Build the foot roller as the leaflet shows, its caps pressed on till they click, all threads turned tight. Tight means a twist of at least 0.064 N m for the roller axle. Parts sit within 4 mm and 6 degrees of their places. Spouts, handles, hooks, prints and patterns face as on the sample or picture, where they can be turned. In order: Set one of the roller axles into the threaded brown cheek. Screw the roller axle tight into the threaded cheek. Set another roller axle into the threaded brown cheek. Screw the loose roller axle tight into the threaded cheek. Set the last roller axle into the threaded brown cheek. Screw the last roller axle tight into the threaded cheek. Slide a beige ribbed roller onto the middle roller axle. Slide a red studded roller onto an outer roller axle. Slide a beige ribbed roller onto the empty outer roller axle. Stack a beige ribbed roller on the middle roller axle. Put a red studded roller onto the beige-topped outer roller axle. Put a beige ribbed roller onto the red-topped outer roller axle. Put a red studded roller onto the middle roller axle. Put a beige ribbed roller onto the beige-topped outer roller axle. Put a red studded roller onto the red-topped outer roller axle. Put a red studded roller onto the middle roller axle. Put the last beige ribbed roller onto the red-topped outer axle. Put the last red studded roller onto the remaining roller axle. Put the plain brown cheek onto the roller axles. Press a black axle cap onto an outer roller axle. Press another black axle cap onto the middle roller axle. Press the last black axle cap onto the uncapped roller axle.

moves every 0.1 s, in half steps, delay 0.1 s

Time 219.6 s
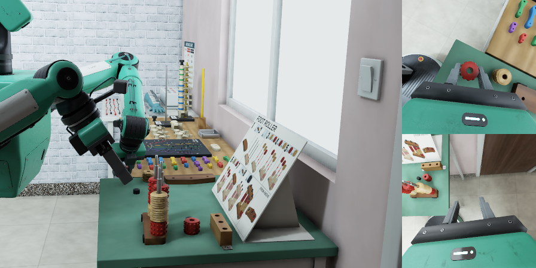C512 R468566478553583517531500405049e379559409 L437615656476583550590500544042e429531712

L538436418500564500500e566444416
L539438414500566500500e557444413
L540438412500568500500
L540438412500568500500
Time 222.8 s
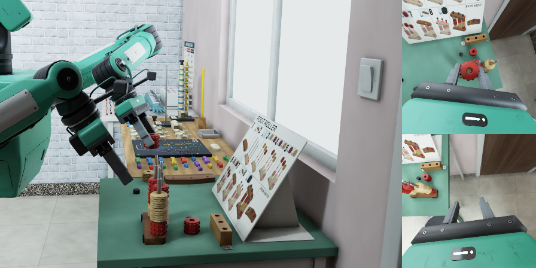C512 R468566478553583518531500405049e379559409 L472569568555583490481500402042e453505665

L520508469
L529512458
L529512458500502500500
L521516472
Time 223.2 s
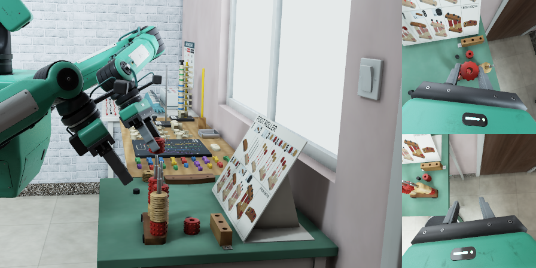C512 R468566478553583518531500405049e379559409 L477571561555583490481501402042e456507659

L509520486
L501528496498500499500
L498536499e508516490
L497550501e511522489
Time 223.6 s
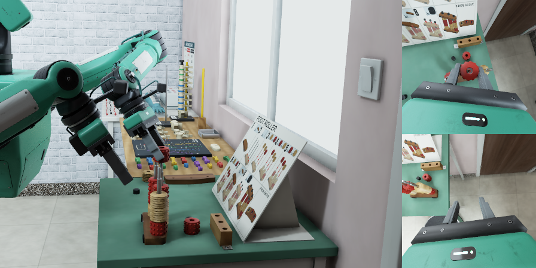C512 R468566478553583518531500405049e379558409 L479576558555583489480500402042e459510655

L497560501e515530489
L497560503e517532489
L497550503
L497528503
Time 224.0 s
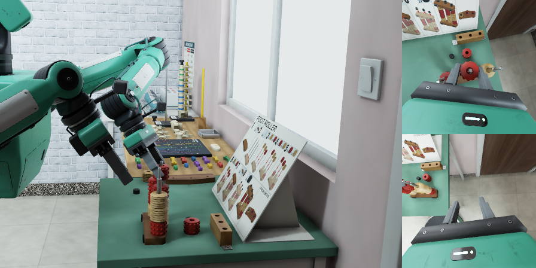C512 R468566478553583518531500405049e380559409 L479588558555583489480500402042e461515653

L497512503
hold
L497498503500500500510
L497498503500500500509
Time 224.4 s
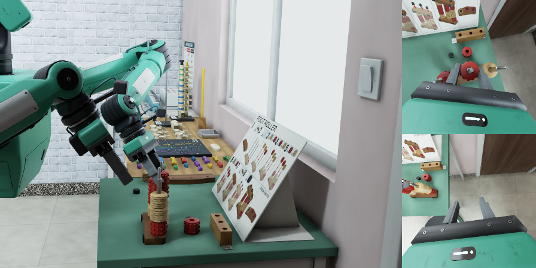C512 R468566478553583518531500405049e379559409 L479591558555583489480500402043e462517652

hold
hold
hold
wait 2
L486480503
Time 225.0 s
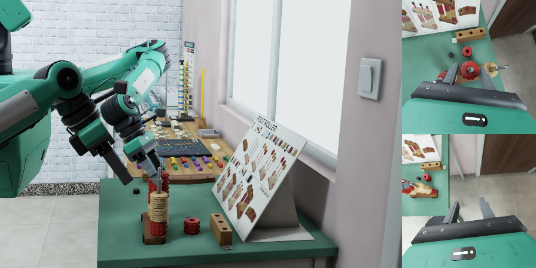C512 R468566478553583518531500405049e379559409 L479591558555583489480500402051e462517652

L476456506
L472430506
L474416507
L482406508
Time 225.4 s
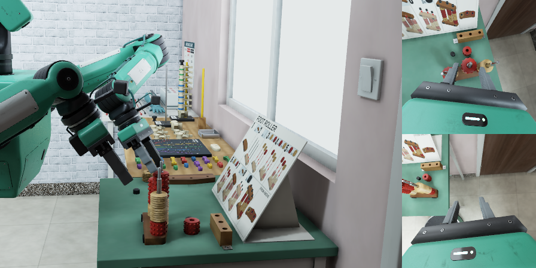C512 R468566478553583518531500405049e379559409 L475581559555583489480500402051e460513654

L491410514501500503517
L494440538502500507500
L491480563503500510500
L488516587502498511500e477516583
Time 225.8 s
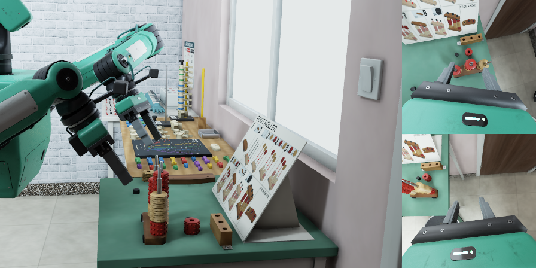C512 R468566478553583518531500405049e379559409 L473566564552585489480500402068e455505660

L484536599503498514500e476528591
L484542603504500517500e471538598
L482544602504500517500e467542597
L482546604502500516500e458546598
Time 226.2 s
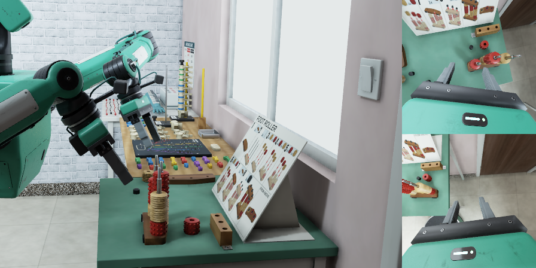C512 R468566478553583518531500405049e380559409 L470573584543590491480500402068e449510679

L482544604502500516500e450548597
L483544607504500517500e443548594
L483544605504500517500e437548587
L483544605504500517500e431546581
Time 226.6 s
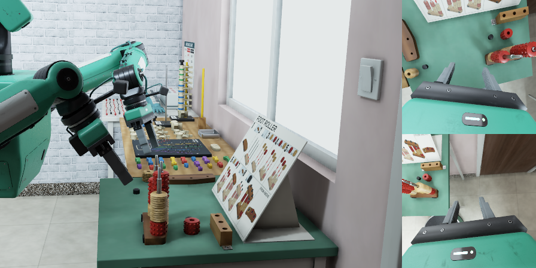C512 R468566478553583518531500405049e379559409 L467583606533594493480500402068e439520699

L484544603504498517500
L483542605504498517500
L482542604504500517500
L482544604504500517500
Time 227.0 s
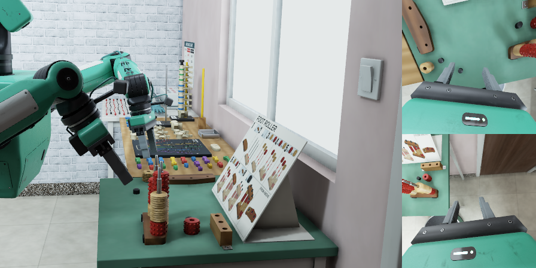C512 R468566478553583518531500405049e379559409 L464592628521598496481500402068e423530716

L484542603504500517500
L483542605504500517500e417536543
L484542603503500514500e421528532
L484540599503500514500
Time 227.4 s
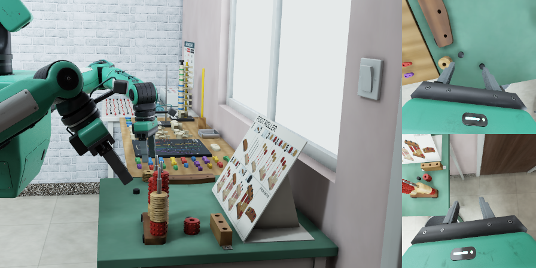C512 R468566478553583518531500405049e379559409 L461600647511599498480500402068e405540727

L485536590503500514500
L489528569505500510500
L492518542504500506500
L497506518
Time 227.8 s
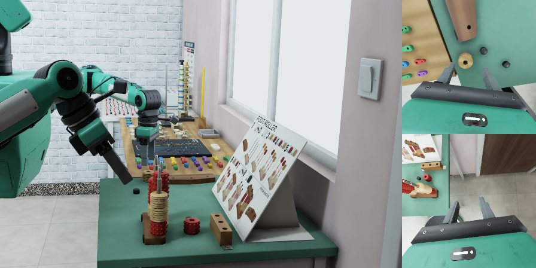C512 R468565479553583517531500405049e380559409 L458609666501600500480500402068e392545731

hold
L498498499500498500500
hold
L498498499500500500500
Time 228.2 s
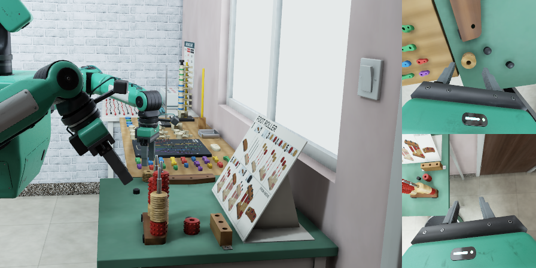C512 R468566478553583517531500405049e380559409 L458609668500600500481500402068e391546731

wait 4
L499498497
hold
hold
hold
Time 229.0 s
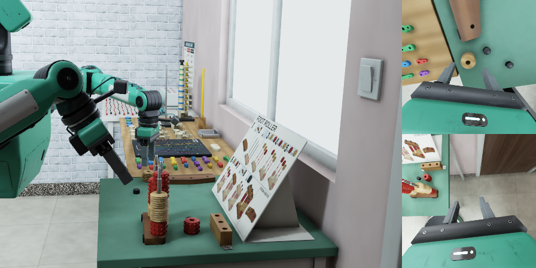C512 R468566478553583517531500405049e380559409 L458609667500600500481500402068e391546731

L499516502
L499534502
L499546502
L499544502
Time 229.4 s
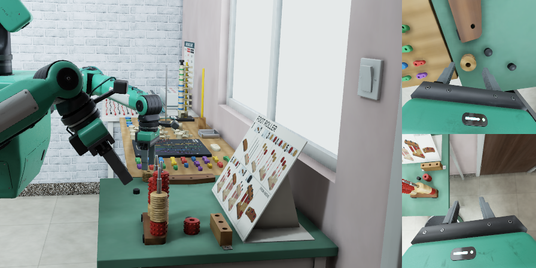C512 R468566478553583517531500405049e380559409 L458614667500600500481500402068e391546731

L497534501
L498520499
L498508499
hold
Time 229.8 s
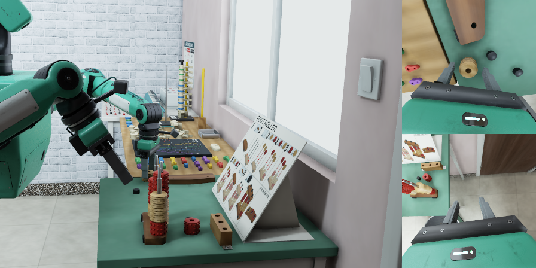C512 R468566478553583517531500405049e380559409 L458620667500600500481500402068e392548731

hold
L498498499500500500460
L498498499500500500460
L500498500500500500460
L499498502498500499460
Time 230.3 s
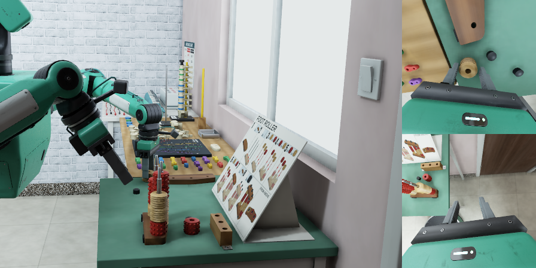C512 R468566478553583517531500405049e380559409 L458621667500600500481500402042e393548731

L497498501498500499490
L497498501500500500490
L498498499500500500490
hold
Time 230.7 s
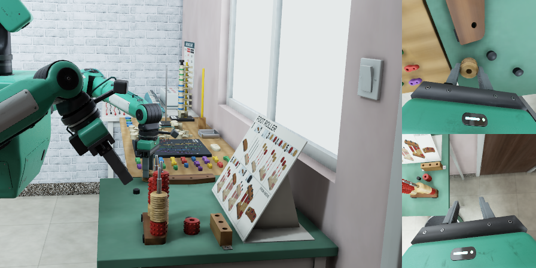C512 R468566478553583517531500405049e380559409 L458621667500600500481500402042e392548731

hold
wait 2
L498480495
L499462485e513482494
L503446458502502501500
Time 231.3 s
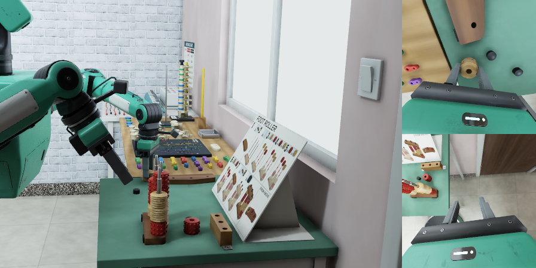C512 R468566478553583517531500405049e380559409 L458620667500600500481500402042e392548731

L509440433502504501500
L513440411500506500500
L514442401500506500500
L515442399500506500500
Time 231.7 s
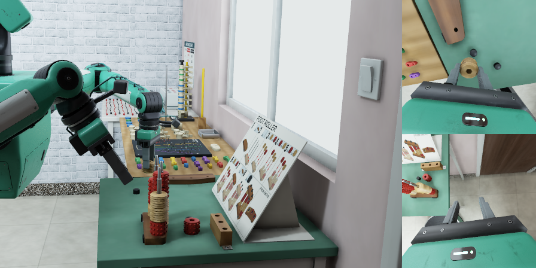C512 R468566478553583517531500405049e380559409 L460608655500600500478500402042e403542728

L514442401500506500500e591450447
L515442399498506499500
L517444399498506499500
L515444399500506500500
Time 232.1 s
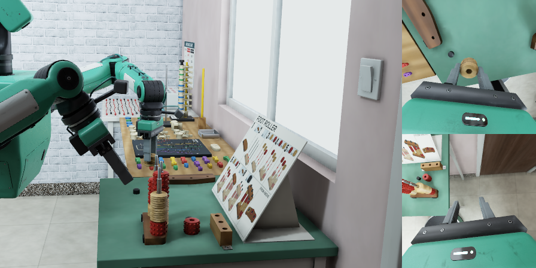C512 R468566478553583517531500405049e380559409 L463596633500600501474501403042e423532716

L515442399500506500500e575450422
L514442401498506499500e566450418
L516442401498506499500e560456416
L516444401498506499500e557462413
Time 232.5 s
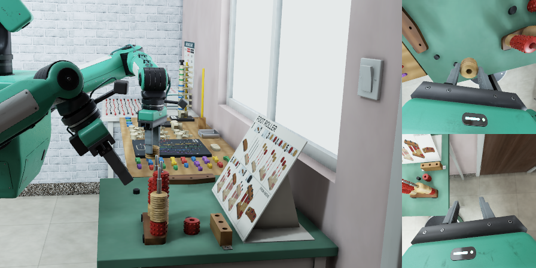C512 R468566478553583517531500405049e379559409 L467584612500600501470501405042e439522700

L516444401500506500500e551464410
L515446405500506500500e542466411
L512450413e533470419
L507462436498504499500e523480440
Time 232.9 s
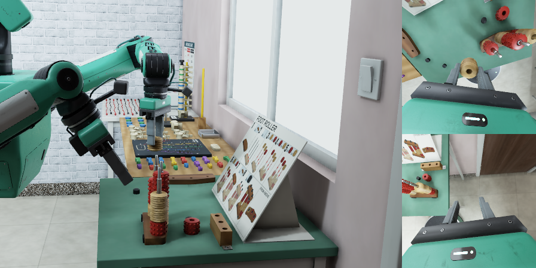C512 R468566478553583517531500405049e379559409 L471573591499600501466501406042e450514681

L504476463e514490465
L501488485
hold
hold
